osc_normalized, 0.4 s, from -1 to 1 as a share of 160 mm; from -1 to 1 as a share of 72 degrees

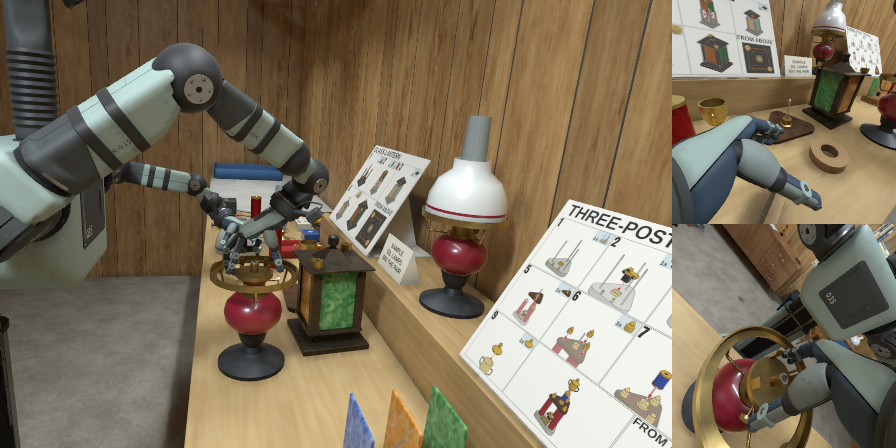R 411 -39 202, -1 1 -100, -100 4 1, 81, tips 12 -9 104, 20 86 105, 5 87 105, -8 34 55. L 400 365 108, -10 -81 -57, -99 13 -1, 81, tips 13 10 103, 18 -89 104, 3 -90 105, -11 -90 102. Base. Camera 345 -840 502, 25 93 -25, 97 -24 8

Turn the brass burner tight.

[-0.002, 0.000, -0.030, 0.000, 0.000, 0.000, -1.00, 0.000, 0.000, 0.000, 0.000, 0.000, 0.000, 0.000, 0.000, 0.000, 0.000, 0.000, 0.000, 0.000, -0.002, 0.001, 0.000, 0.000, 0.000, -1.00, 0.000, 0.000, 0.000, 0.000, 0.000, 0.000, 0.000, 0.000, 0.000, 0.000, 0.000, 0.000, 0.000, 0.000, 0.000]
